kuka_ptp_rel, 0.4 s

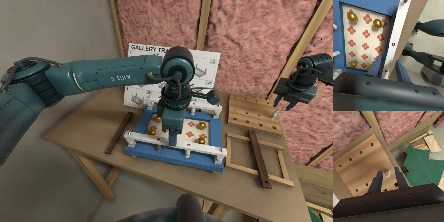R joints 95 41 -108 54 -90 68 -134, 646 -408 94, 26 -15 -95, -51 -86 0, 35. L joints 88 20 -81 107 -89 98 -8, 386 22 151, 1 0 -100, -100 8 -1, 41. Torso joints 386. Base. Head 7 41. Camera 113 11 482, 75 10 -66, 13 -99 0

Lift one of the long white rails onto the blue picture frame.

L: PTP_REL {A1 -2.21, A2 0.31, A3 -1.92, A4 0.74, A5 -2.18, A6 -1.48, A7 0.18}
L: GRIP(33.0)
